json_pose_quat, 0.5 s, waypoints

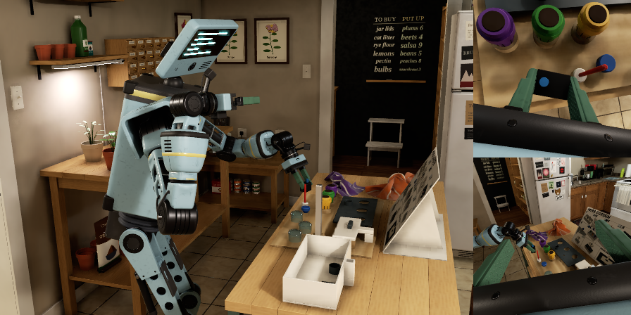R 295 -316 496, 72 69 -7, 69 -70 15, 110. L 552 156 85, 44 -36 -82, -63 -78 0, 39. Base. Camera 297 -1818 703, -1 97 -24, 100 1 -2
{"right": {"position": [0.295, -0.316, 0.496], "rotation": [0.208, -0.655, -0.324, -0.650], "gripper": 0.110}, "left": {"position": [0.552, 0.156, 0.085], "rotation": [0.099, 0.900, -0.318, 0.282], "gripper": 0.039}, "base": [0.000, 0.000, 0.000]}

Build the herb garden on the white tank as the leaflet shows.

{"right": {"position": [0.294, -0.316, 0.496]}, "left": {"position": [0.442, 0.157, 0.251], "rotation": [0.099, 0.901, -0.317, 0.280], "gripper": 0.000}}
